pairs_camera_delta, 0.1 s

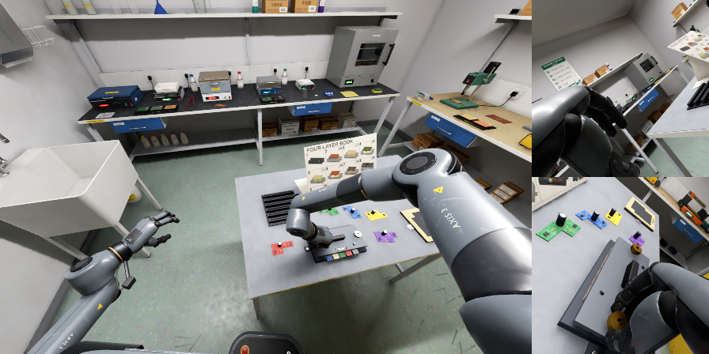R 205 265 722, 0 71 71, 99 -8 8, 19, tips 16 29 123, 25 64 125, 6 63 124, -13 40 65. L -342 185 636, 30 14 94, -35 93 -3, 46, tips 17 -15 123, 26 -78 125, 6 -78 125, -13 -40 67. Base. Head 3 45. Camera 750, 0 -71 -70

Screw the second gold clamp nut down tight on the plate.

R: position x=+1 y=+0 z=+0 rotation rx=-0.1 ry=+11.1 rz=+10.9 grip=-15 thumb thumb_x=+3 thumb_y=+24 thumb_z=-8 index index_x=-1 index_y=-13 index_z=-4 middle middle_x=+0 middle_y=-10 middle_z=-4 ring ring_x=+0 ring_y=+0 ring_z=-3 | L: position x=+1 y=+0 z=+0 grip=+1 thumb thumb_x=+0 thumb_y=+0 thumb_z=+0 index index_x=+0 index_y=+0 index_z=+0 middle middle_x=+0 middle_y=+0 middle_z=+0 ring ring_x=+0 ring_y=-1 ring_z=+0 | base forward=+0 left=+0 turn_left=+0.0 | head pan=-0.1 tilt=+0.0
